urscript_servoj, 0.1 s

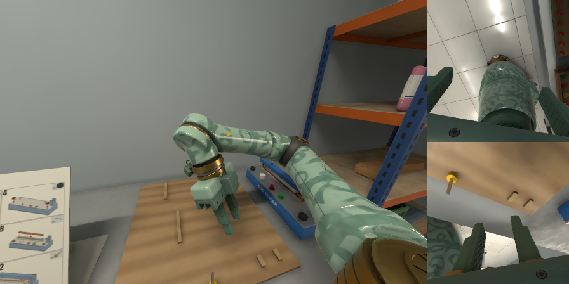R joints 114 58 -75 125 -128 165 168, 358 -268 145, -41 -12 -90, 25 -97 1, 34. L joints 56 97 -29 144 141 -114 117, 331 350 63, -7 0 -100, 49 -87 -3, 110. Torso joints 153. Base. Head -46 20. Camera 222 -67 424, 65 -67 -35, -72 -70 0
servoj([1.9827, 1.0198, -1.3007, 2.1883, -2.2414, 2.8844, 2.9245]) # right
rq_move(177) # right
servoj([0.9769, 1.6890, -0.5108, 2.5092, 2.4602, -1.9894, 2.0489]) # left
rq_move(0) # left
set_torso([0.153])
set_base([0.000, 0.000, 0.0000])
set_head([-0.7995, 0.3547])

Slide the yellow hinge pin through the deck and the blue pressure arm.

servoj([2.0262, 0.8696, -1.3949, 2.1196, -2.2019, 2.8787, 2.8777]) # right
servoj([0.9778, 1.6901, -0.5108, 2.5103, 2.4609, -1.9874, 2.0482]) # left
set_base([0.000, 0.000, 0.0001])
